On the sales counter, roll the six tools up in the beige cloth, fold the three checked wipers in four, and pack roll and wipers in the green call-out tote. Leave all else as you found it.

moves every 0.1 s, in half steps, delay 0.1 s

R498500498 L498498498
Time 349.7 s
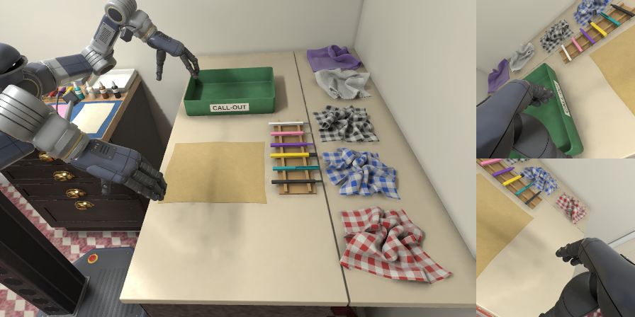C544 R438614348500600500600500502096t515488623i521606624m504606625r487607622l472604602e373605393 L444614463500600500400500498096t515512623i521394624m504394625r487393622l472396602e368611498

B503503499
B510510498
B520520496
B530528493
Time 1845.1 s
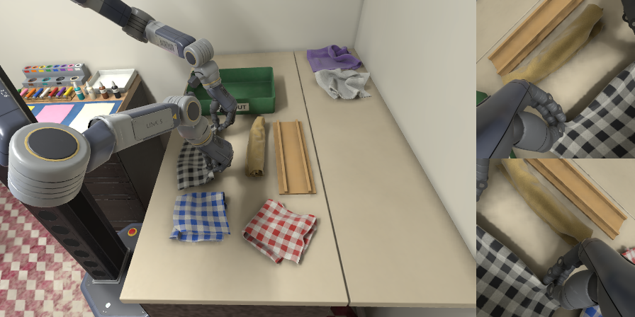C544 R472651397468594508594531516000t513541624i524550626m506554625r490543556l478542551e429569322 L474651445467594496408469525000t516456622i523444625m506446624r490457556l478458551e409588508

R506508498500500506500 L508508498502500508500
R508508498498498506500 L508508500502500508500
R508508500498498508500 L506508498502500506500
R506508500500500506500 L506508498502502506500
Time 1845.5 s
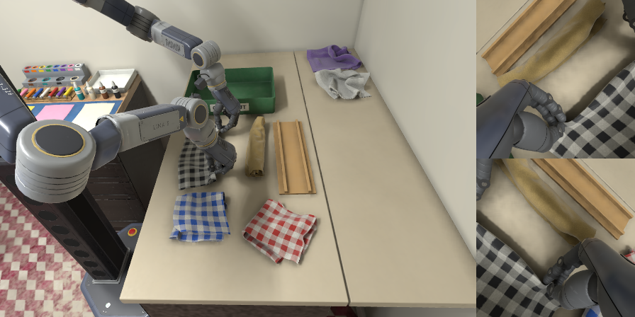C544 R474653397462592506592536517000t513541624i524550626m506554625r490543556l478542551e431570325 L476653444461592497411463525000t516456622i523444625m506446624r490457556l478458551e415587506

R504508500500500506500 L506506496500502506500e524488491
R504506500 L504504496500500504500
R502504502500498502500 L502504498
R498502504 L498502498
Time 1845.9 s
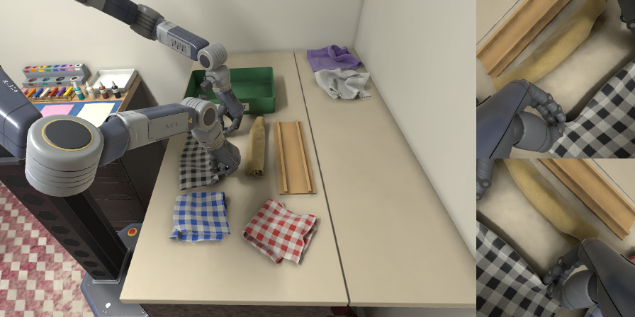C544 R475655397459591506590540517000t513541624i524550626m506554625r490543556l478542551e432570327 L477655444457590498412459525000t516456622i523444625m506446624r490457556l478458551e418585504

R498500502 L496500496
hold
hold
hold
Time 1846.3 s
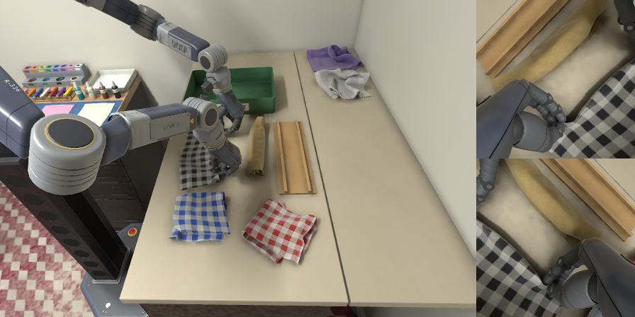C544 R475655398458591506590540517000t513541624i524550626m506554625r490543556l478542551e432570327 L477655443458591498412459525000t516456622i523444625m506446624r490457556l478458551e418586504

R498498500500502498500 L500498500
R498498500500502496500t503511496i498495498m500496498r500500501l500500501 L500498500500500498500t500494498i499504498m500502499r500500501l501501501
R498498500500500496500t502498499i499506500m500506500r500500503l500499503 L498496500500500496500t500506501i500495500m500493501r500503503l500500503
R498498500500500496500t502485500i500516500m500514500r500498508l501498507 L498496500500500496500t499518502i500488500m500486501r500503506l501502507
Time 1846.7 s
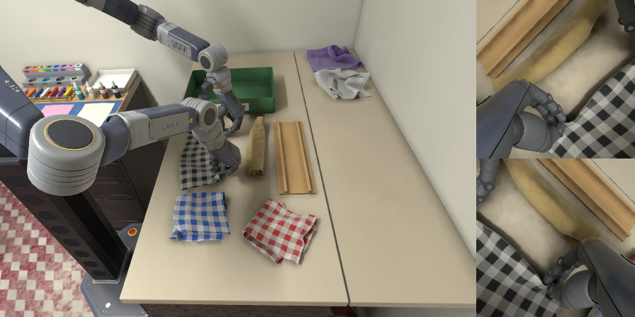C544 R475655398460592506591538517000t513541624i524552626m506555625r490542557l478542552e432570327 L478655443459591498412461525000t516456622i523443625m506444624r490458557l478459552e418586504

R498498500500500496500t502482501i501518500m500516501r500498506l501498504 L498498500500500496500t499521503i500486501m500485502r500501505l501502507
R498496500500500496500t501483501i500516500r500499503 L498498500500500496500t499516502m500490501r500500504
R500496500500502496500t500492501i500508500r500500502l500500502e502494498 L498496500498498496500i500495500r500500502
R500498500500502496500m500501500r500500502l500500503 L500496500498498494500r500500502l500500501
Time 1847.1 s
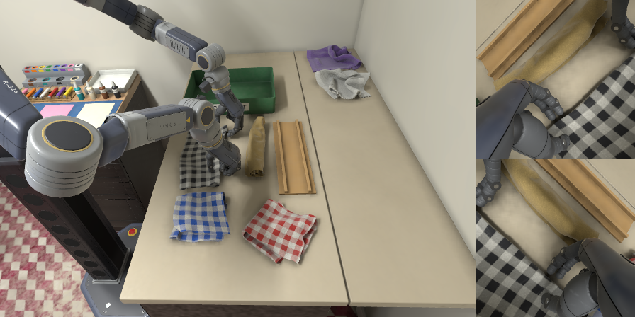C544 R476654398463593506592536516031t515524624i524569626m506570625r490541562l479540556e431570326 L478654443461592498411463525031t515476625i523430626m506430625r490459563l479461559e417586504

R498498500500500496500 Lr500500502
R498498498502500496500r500500502 L498498500500500496500r500500502
R498496498502500496500i500499500 L498498500500500496500r500500502
R498496500500502496500 L498498500498500496500
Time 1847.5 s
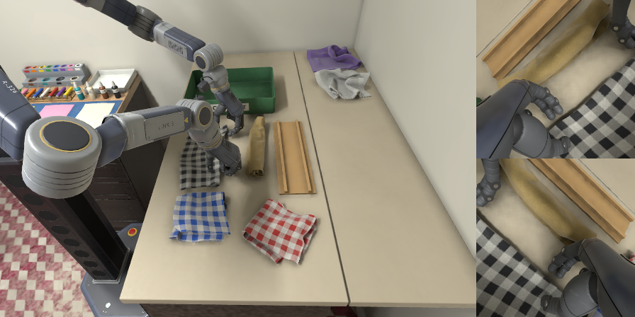C544 R476654398465593507593533516033t515523625i524571626m506570625r490541565l478540559e431570326 L478654444464593497409466525032t515477625i523429625m506430625r490460565l479461559e415587505

R500498500500502496500 L498496500498500496500
R498498500500500496500 L500496500500500496500
hold
hold
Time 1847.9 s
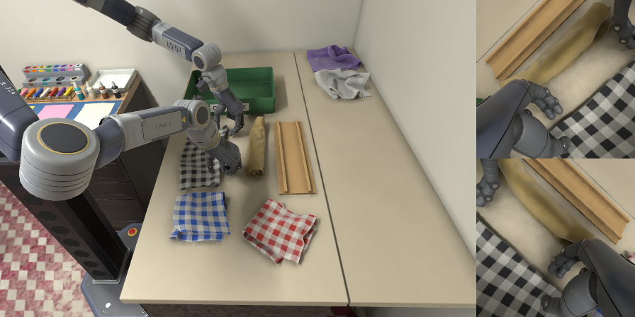C544 R476654398468594507594531516033t515523625i524570626m506570625r490541566l478540559e431570325 L479654444467594496408469525033t515477625i523429625m506430625r490460566l479461559e414587506

hold
R498496500 L496498500
R498494500 L496494500
R498490500500500498500 L496492500498498498500
R498488498 L498488500
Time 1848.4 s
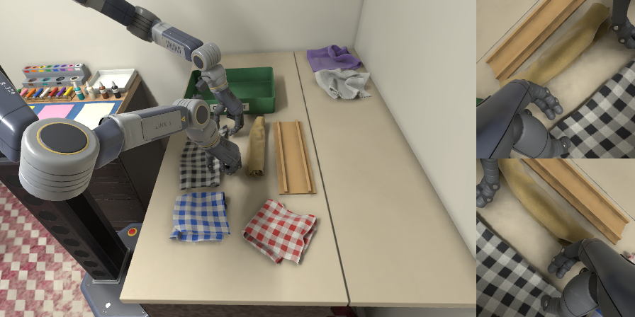C544 R476653398469595508594530516033t515523625i524570626m506570625r490541566l478540559e430570324 L479653443468595496408470525033t515477625i523429625m506430625r490460566l479461559e413587506

R498484498500502498500 L498486500500500498500
R498482498500502496500 L498482500500500496500
R498480494500500496500 L494480500498502494500
R498478488502500496500 L492480500498506494500
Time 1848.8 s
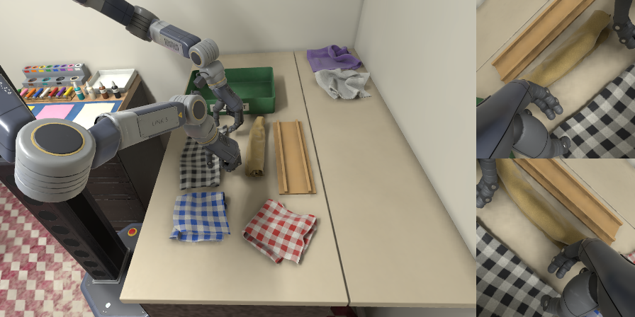C544 R477650397471595508595528515032t515523625i524570626m506570625r490541566l478540559e430569323 L479650444470595495407472525033t515477625i523429625m506430625r490460566l479461559e413587507

R499476484502502494500e493488480 L490476498500510492500
R499474480500504492500e493486478 L486472497500514490500
R499472474500502490500e487488473 L484472499498520488500
R499472472500502490500e483490471 L482472497499524486500
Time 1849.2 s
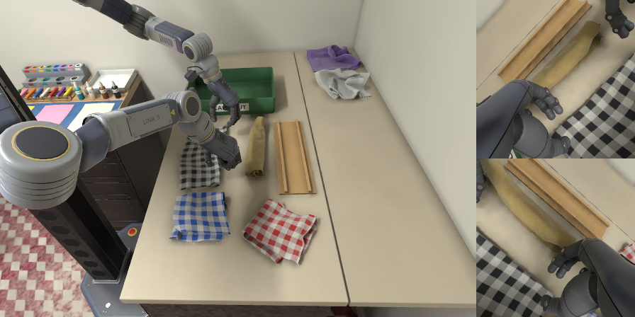C544 R477644393477597509597522514032t515523625i524570626m506570625r490541566l478540559e427566317 L476644443477597498409480536033t515477625i523429625m506430625r490460566l479461559e409586511

R499474470500504490500e481490473 L482476495500526488500
R501474468500504492500 L484480495500526490500
R501476464500504492500 L484484493498528492500
R502480460500504492500 L482490489498530492500e501484516
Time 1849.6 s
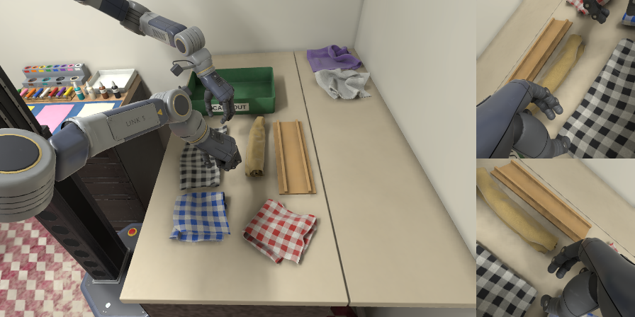C544 R478639387483598510598516511032t515523625i524570626m506570625r490541566l478540559e424564312 L474640443485599501415487551033t515477625i523429625m506430625r490460566l479461559e407585514

R500484454500502494500 L484494487496530494500
R500486448500502494500 L484496487496530494500
R500488444500504494500e469484469 L484496489498530494500
R500488444500504494500e471480471 L484496489498530496500
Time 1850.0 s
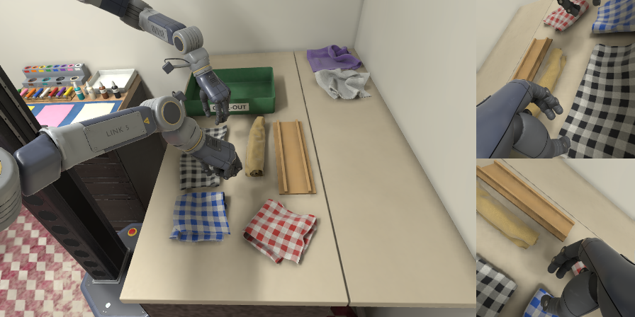C544 R479635374489599511599510508032t515523625i524570626m506570625r490541566l478540559e415561303 L470639440491600502431492572033t515477625i523429625m506430625r490460566l479461559e407581517

R500488444500504494500 L484496487498530496500
R502488444500504494500 L484496487498530494500
R502488446498504496500 L484496489496532494500
R500490446498502496500 L482496489496532494500
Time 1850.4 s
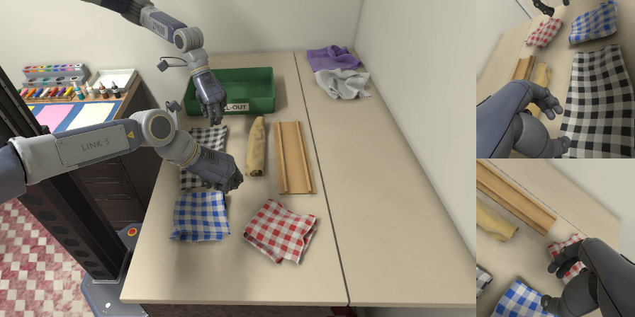C544 R480633363493599511600506506032t515523625i524570626m506570625r490541566l478540559e409559298 L468638437495600502447496585033t515477625i523429625m506430625r490460566l479461559e408579518

R500490444500502494500e469480479 L482496489498530496500
R500488444500504494500e471480481 L484496489498528496500
R500490452500504496500e475486485 L486496491498526496500
R500492460500502496500e480488489 L488496494498522496500
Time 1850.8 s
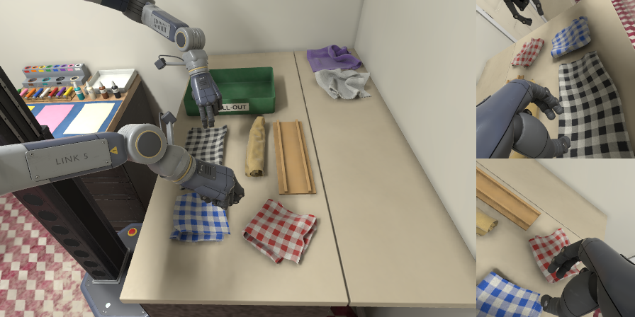C544 R481630350498599511600502503032t515523625i524570626m506570625r490541566l478540559e400554292 L465637435500600501470499596033t515477625i523429625m506430625r490460566l479461559e410577519

R501492472498502496500e486490491 L492498496498514496500
R499494482e494492496 L494498496498508498500
L494498498500506500500
L496500500500502500500
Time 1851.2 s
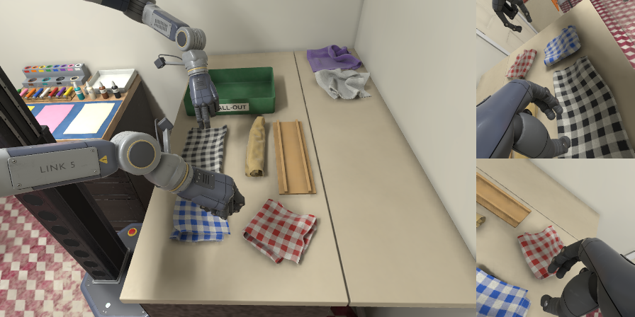C544 R481629345499599510600500502032t515523625i524570626m506570625r490541566l478540559e398553291 L464637434502600500479500598033t515477625i523429625m506430625r490460566l479461559e411577519

R498500502 L498500502
hold
hold
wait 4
R498498502 L498502496500502500500t500508500i500492500m500492500
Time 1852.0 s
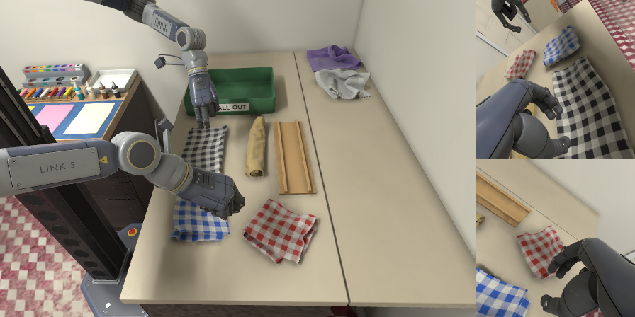C544 R481630345499599510600500502032t515523625i524570626m506570625r490541566l478540559e398553291 L464637434502600500478500598033t515477625i523429625m506430625r490460566l479461559e411577519

L496506492t500513500i500487500m500487500
L494510488500504500500
L495514484498508500500
L495516480498510500500e517504485
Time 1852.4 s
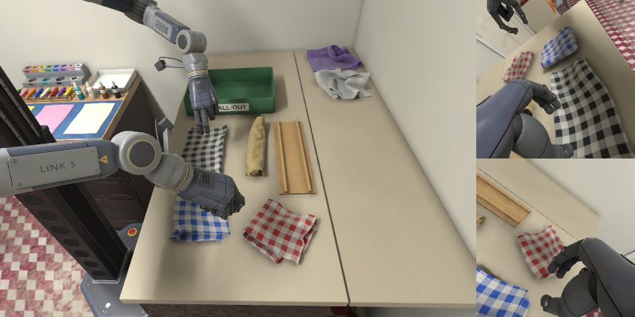C544 R481629345499599510600500502032t515523625i524570626m506570625r490541566l478540559e398553291 L463639431502600500481500598056t515488625i523417625m506418625r490460566l479461559e412578517

L495518480500508500500
L495518480500508500500
L495518478498510500500
L493518478498510500500
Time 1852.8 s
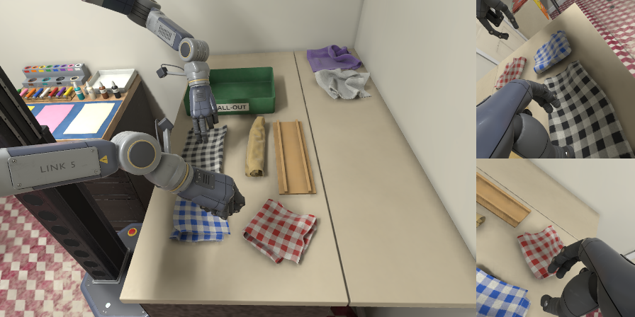C544 R481630345499599510600500502032t515523625i524570626m506570625r490541566l478540559e398553291 L463643427501600499488501599058t515490625i523417625m506417625r490460566l479461559e415579514

L493518480498508498500
L495516480498508498500
L495516482498508500500
L497516486
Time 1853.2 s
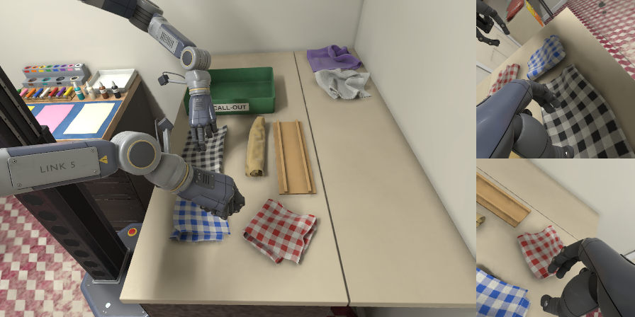C544 R481629345499599510600500502032t515523625i524570626m506570625r490541566l478540559e398553291 L462647422502600498495502600058t515490625i523417625m506417625r490460566l479461559e417581510

L498516492498504500500
R498500502 L496514494
L496514494500502500500
L498514496500504500500
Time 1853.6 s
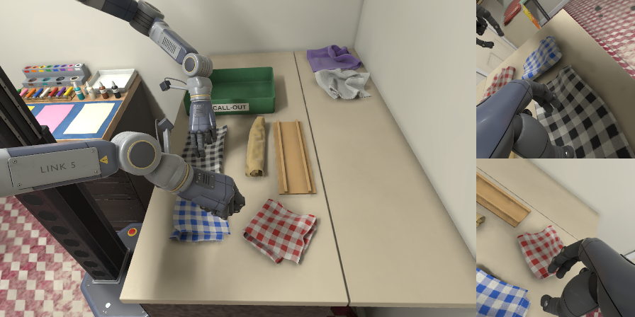C544 R481630345499599510600500502032t515523625i524570626m506570625r490541566l478540559e398553291 L462652419501600497498503600058t515490625i523417625m506417625r490460566l479461559e418584506

L498512496
L496510498
L498510500498500498500
L498510500
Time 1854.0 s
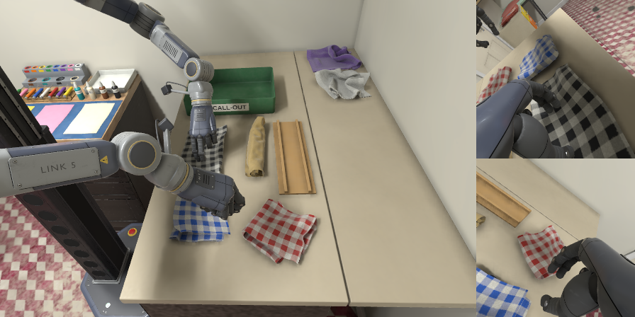C544 R481630345499599510600500502032t515523625i524570626m506570625r490541566l478540559e398553291 L462654418501600497500503600058t515490625i523417625m506417625r490460566l479461559e418585505

L498508502500500500500e506498498
L498506502
L498506502
L498506500
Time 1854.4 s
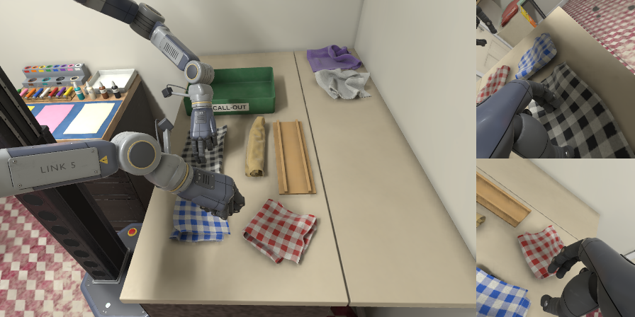C544 R481630345499599510600500502032t515523625i524570626m506570625r490541566l478540559e398553291 L462656418501600496500504600058t515490625i523417625m506417625r490460566l479461559e418585505

hold
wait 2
L498500502
L498504502
L498506500
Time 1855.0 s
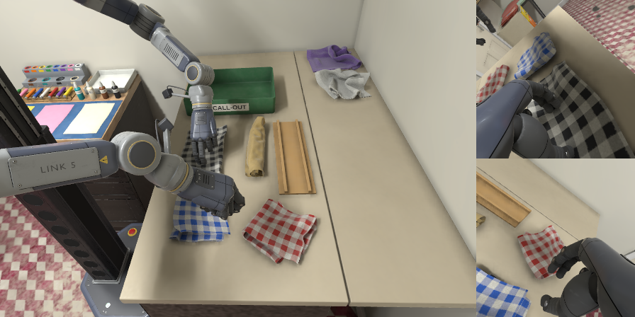C544 R481630345499599510600500502032t515523625i524570626m506570625r490541566l478540559e398553291 L462657418501600496500504600058t515490625i523417625m506417625r490460566l479461559e418586504

L498506500
hold
hold
hold
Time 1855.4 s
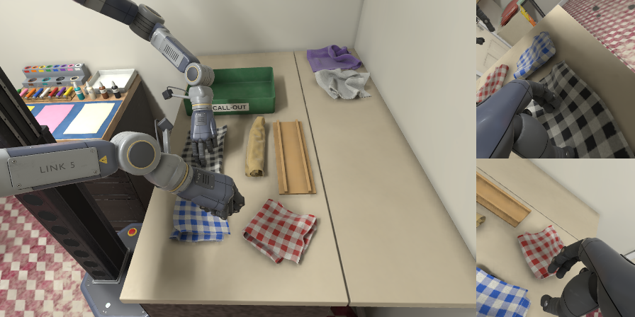C544 R481630345499599510600500502032t515523625i524570626m506570625r490541566l478540559e398553291 L462657418502600497499503600059t515491625i523417625m506417625r490460566l479461559e418586504

Lt501498499
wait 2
Lt500498500
L496504502
Lt500498501
hold
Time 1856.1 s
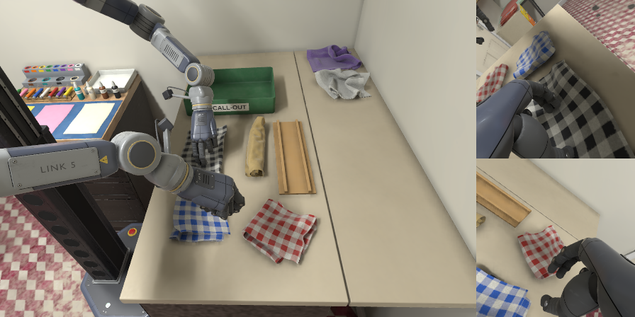C544 R481630345499599510600500502032t515523625i524570626m506570625r490541566l478540559e398553291 L462657418502600497499503600059t515490624i523417625m506417625r490460566l479461559e418586504

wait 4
L498506500500500500500t501498500
hold
Lt501497500
L498506502500500500500
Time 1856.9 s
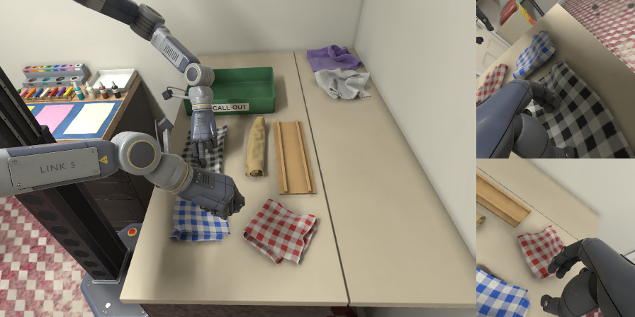C544 R481630345499599510600500502032t515523625i524570626m506570625r490541566l478540559e398553291 L462657418501600498499502600059t515491624i523417625m506417625r490460566l479461559e418586504

hold
L496504502
Lt501496501
hold
hold
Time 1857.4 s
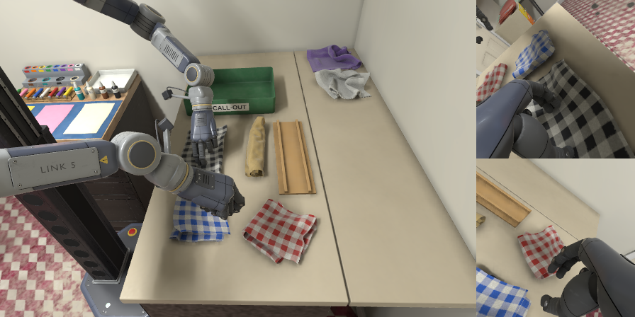C544 R481630345499599510600500502032t515523625i524570626m506570625r490541566l478540559e398553291 L462657418502600498499502600058t515490625i523417625m506417625r490460566l479461559e419585504

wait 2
Lt501497500
L498506502500500500500
L498504502
Lt501497499
L496504500
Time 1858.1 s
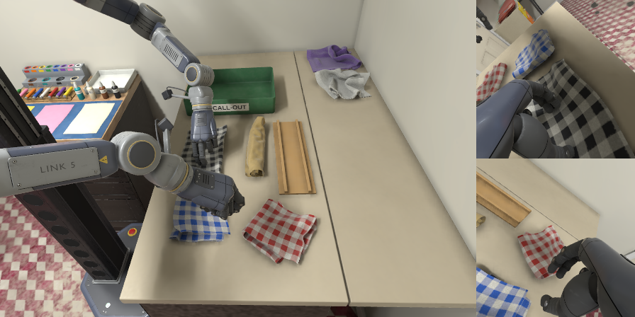C544 R481630345499599510600500502032t515523625i524570626m506570625r490541566l478540559e398553291 L462657418502600499499501600057t515489625i523417625m506417625r490460566l479461559e419585504

hold
hold
L496504502500500500500
Lt500499500
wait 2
Lt500494500i500505500m500505500
L498506502
Li500505500
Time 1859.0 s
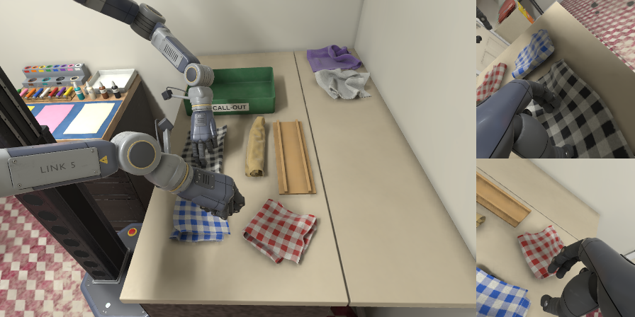C544 R481630345499599510600500502032t515523625i524570626m506570625r490541566l478540559e398553291 L462658418502600499499501600056t515488624i523417625m506417625r490460566l479461559e419585504

Li500505500m500505500
L498504502t500496500i500505500m500505500
Lm500505500
Lt500496500i500504500m500505500
